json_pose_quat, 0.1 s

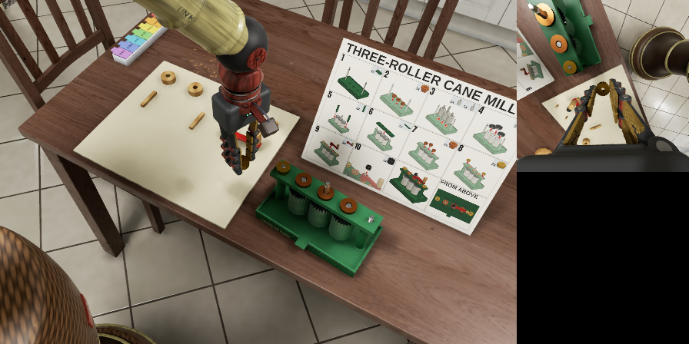R 573 121 182, -1 1 -100, -98 -19 1, 28. Camera 356 -373 898, 26 51 -82, 90 -44 1
{"arm": {"position": [0.573, 0.121, 0.182], "rotation": [0.000, -0.772, 0.636, 0.004], "gripper": 0.028}}

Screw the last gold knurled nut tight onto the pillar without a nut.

{"arm": {"position": [0.610, 0.078, 0.197], "rotation": [0.002, -0.843, 0.537, 0.001], "gripper": 0.018}}
